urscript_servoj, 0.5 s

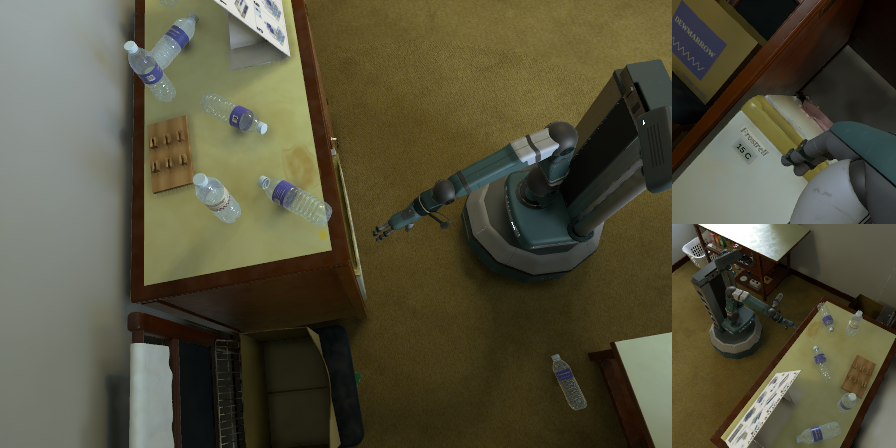R joints -14 5 104 13 0, 633 154 596, 33 8 -94, 91 22 34, 96, tips 14 -13 123, 23 102 125, 3 106 126. Torso joints 17. Base. Camera 711 638 2001, 7 -36 -93, -99 10 -12
servoj([-0.2375, 0.0941, 1.8153, 0.2353, -0.0017])
rq_move(0)
set_thumb([0.014, -0.013, 0.123])
set_index([0.023, 0.102, 0.125])
set_middle([0.003, 0.106, 0.126])
set_torso([0.017])
set_base([0.000, 0.000, 0.0000])

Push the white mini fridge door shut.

servoj([-0.2346, 0.0580, 1.8510, 0.2468, -0.0033])
set_thumb([0.015, -0.013, 0.123])
set_index([0.021, 0.106, 0.123])
set_middle([0.004, 0.107, 0.125])
set_base([0.000, 0.000, 0.0007])
